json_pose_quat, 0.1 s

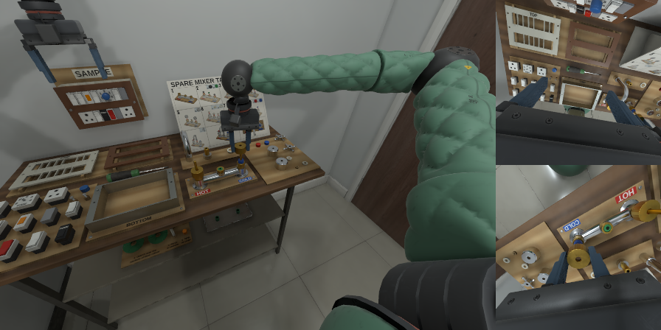R 614 -209 970, 0 0 -100, 25 97 0, 38. L 827 185 1176, 0 0 -100, 0 -100 0, 110. Base. Head -23 38. Camera 142 -35 1295, 72 -31 -62, -39 -92 0
{"right": {"position": [0.614, -0.209, 0.970], "rotation": [0.001, 0.125, 0.992, -0.001], "gripper": 0.038}, "left": {"position": [0.827, 0.185, 1.176], "rotation": [0.001, -1.000, 0.000, 0.001], "gripper": 0.110}, "base": [0.000, 0.000, 0.000], "head": [-0.402, 0.663]}

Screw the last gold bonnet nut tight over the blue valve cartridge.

{"right": {"position": [0.614, -0.209, 0.963], "rotation": [0.001, 0.126, 0.992, -0.002], "gripper": 0.026}, "left": {"position": [0.828, 0.186, 1.176]}}
